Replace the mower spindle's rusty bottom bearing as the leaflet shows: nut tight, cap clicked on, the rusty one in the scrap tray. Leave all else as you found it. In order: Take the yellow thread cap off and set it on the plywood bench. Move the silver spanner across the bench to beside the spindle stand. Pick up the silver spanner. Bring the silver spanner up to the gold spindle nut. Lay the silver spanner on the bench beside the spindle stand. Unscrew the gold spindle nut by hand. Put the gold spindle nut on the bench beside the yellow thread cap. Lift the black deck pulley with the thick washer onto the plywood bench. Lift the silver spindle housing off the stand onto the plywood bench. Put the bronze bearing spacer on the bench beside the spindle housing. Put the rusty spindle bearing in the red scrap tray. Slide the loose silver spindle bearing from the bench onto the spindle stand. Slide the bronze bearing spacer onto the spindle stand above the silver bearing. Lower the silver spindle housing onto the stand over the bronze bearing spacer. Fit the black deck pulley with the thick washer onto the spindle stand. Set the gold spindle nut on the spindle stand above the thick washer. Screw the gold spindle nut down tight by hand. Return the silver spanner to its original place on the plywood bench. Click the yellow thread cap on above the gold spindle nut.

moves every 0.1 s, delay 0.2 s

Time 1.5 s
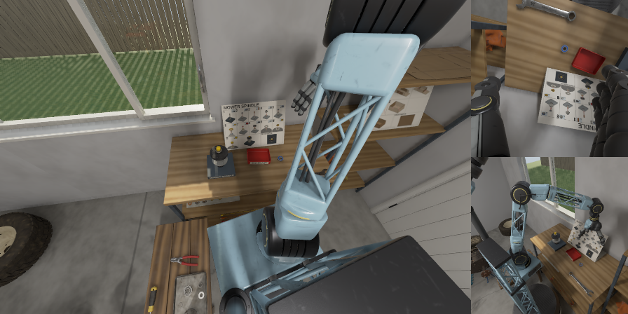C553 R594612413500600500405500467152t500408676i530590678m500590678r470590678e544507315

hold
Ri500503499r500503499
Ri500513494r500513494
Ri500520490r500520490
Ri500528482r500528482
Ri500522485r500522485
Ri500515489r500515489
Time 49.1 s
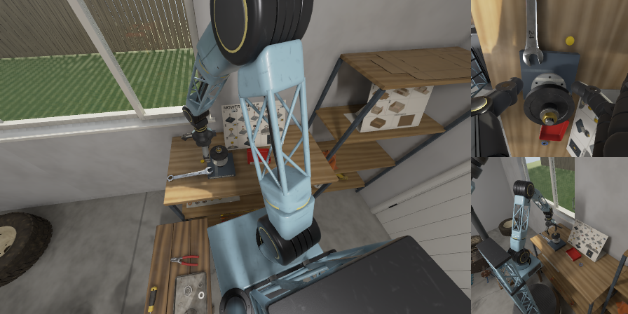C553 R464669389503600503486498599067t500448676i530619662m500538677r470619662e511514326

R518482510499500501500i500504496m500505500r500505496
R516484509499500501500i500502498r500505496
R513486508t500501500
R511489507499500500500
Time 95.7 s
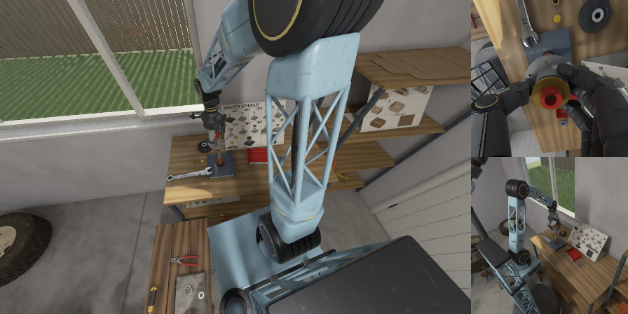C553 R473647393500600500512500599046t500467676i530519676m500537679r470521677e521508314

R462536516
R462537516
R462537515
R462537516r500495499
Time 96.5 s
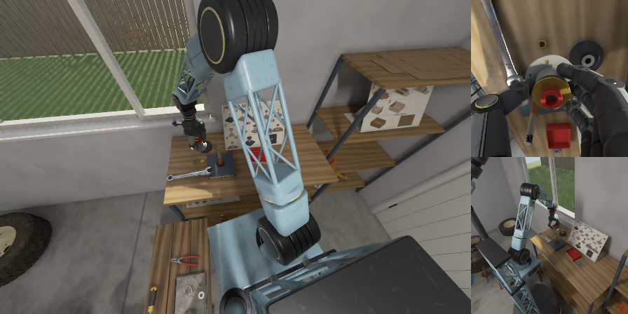C553 R443672405502600499512501599046t500468676i530519676m500537679r470521677e501524339

R463537516e473534526
R464535515e475535524
R472532513e478530518
R480527508
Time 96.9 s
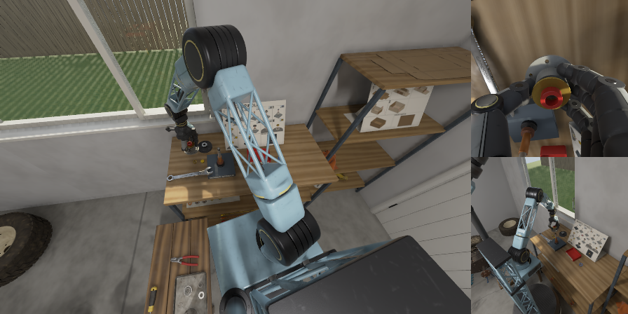C553 R428688412502600499512501599046t500468676i530519676m500537679r470521677e488539351

R490520504
R498513501
R501506500
hold
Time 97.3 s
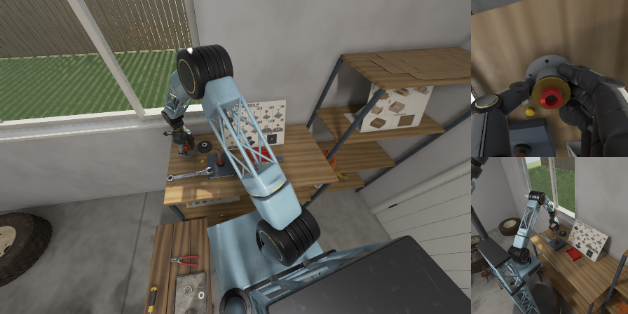C553 R421700415502600499512501599046t500468676i530519676m500537679r470521677e480550357

R500500500500500501500
hold
hold
R500502500t500514496i500498500m500486497r500497499
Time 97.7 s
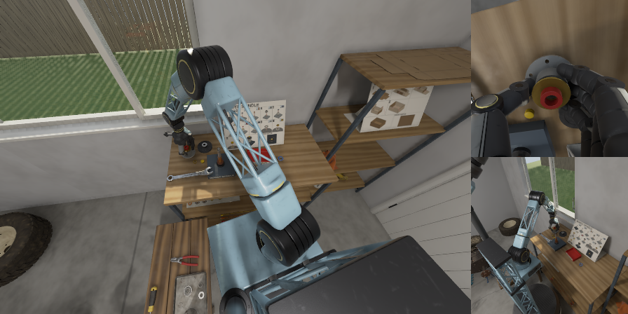C553 R421700415501600500512500599046t500468676i530519676m500537679r470521677e480550357

R500501500500499500500t500505499i500499500m500495499r500499500
Rt500499500i500501500m500501500r500501500
R500501500500500500500
Ri500501500m500501500r500501500
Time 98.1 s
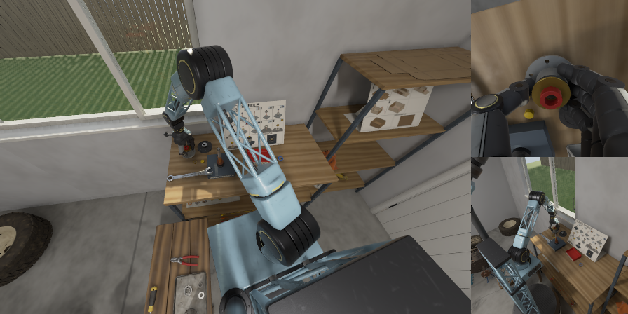C553 R420700415501600500511500599048t500466676i530519676m500538679r470521677e480550357

Rt500500499i500502500m500501500r500502500
Rt500498500i500504500m500503500r500504500
Rt500493500i500512501m500506500r500511501
R500496500t500488500i500519501m500508499r500520500
R501493500t500487500i500519501m500510499r500519500
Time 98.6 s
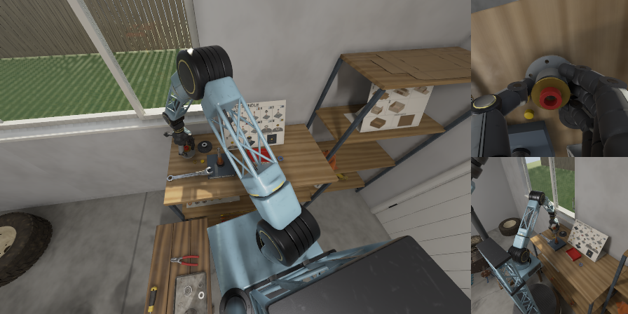C553 R420700415501600500512500599052t500464676i530523676m500540679r470525677e479550357

R501493500t500488500i500517501m500510500r500516500
Ri500511500m500508500
Rt500496500i500507500m500504500
R500500500t500499500i500503500m500500499
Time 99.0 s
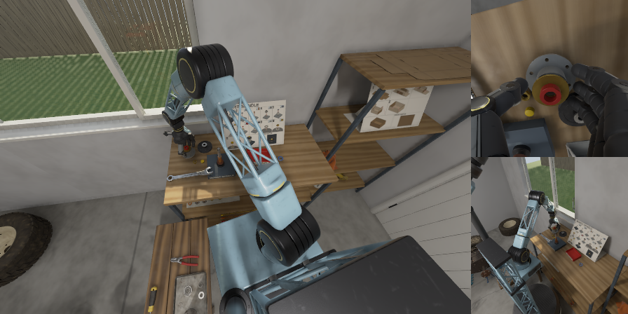C553 R421698415500600500512500599079t500450676i530545678m500552678r470546678e480549357

Ri500502500m500499500r500502500
Rt500494502i500513502m500504501r500513502
Rt500480504i500535500m500517503r500535500
Rt500466502i500552494m500527502r500552494
Rt500468500i500554484m500528500r500554484
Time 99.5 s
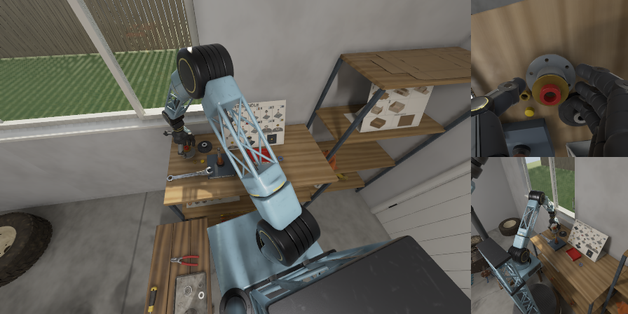C553 R421698415501600500512500599085t500447677i530555679m500555679r470555679e480549357

Rt500474496i500538484m500522497r500538484
Rt500487497i500523486r500523486
Rt500493498i500513490r500513490
Ri500507494r500507494
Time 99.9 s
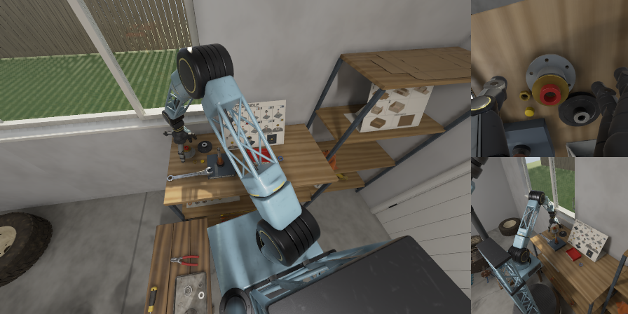C553 R421698415501600500512500599152t500412677i530615665m500587679r470615665e480549357

Rt500500499m500498500
R504497498t500505500m500495500
R508494497t500508500m500492500r500502498
R512490495t500510500m500490500
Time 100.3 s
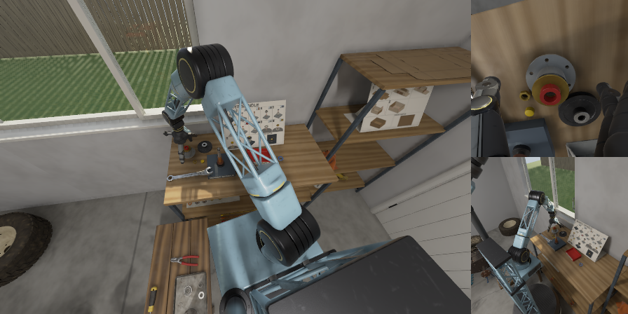C553 R421698415501600500512500599152t500409676i530623658m500588678r470623658e480549357

R515488494t500510500m500490500
R518487492t500509500m500489500
R521484492t500507499m500489499
R522483491t500506499m500489499
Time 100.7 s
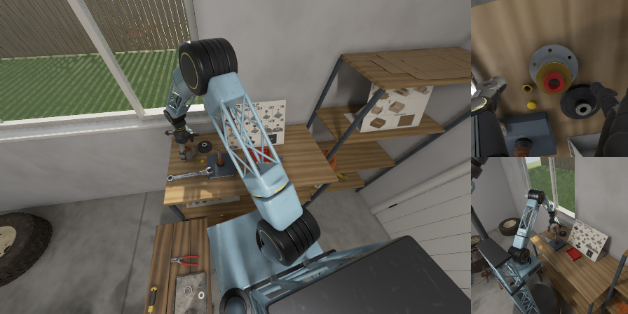C553 R426694413500600500512500599133t500420677i530624657m500576678r470622659e485543354

R523483490t500506499m500489500
R523483490t500507499m500489500
R523483490t500508500m500489501
R523483491t500509500m500489500
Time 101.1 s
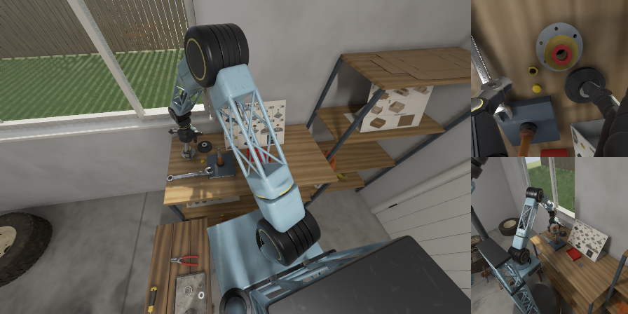C553 R434688409500600501512499599114t500427676i530624657m500564678r470622659e490537350

R523483491t500509500m500489500
R523483491t500509500m500488500
R523483490t500509500m500488500
R522483490t500510500m500488500
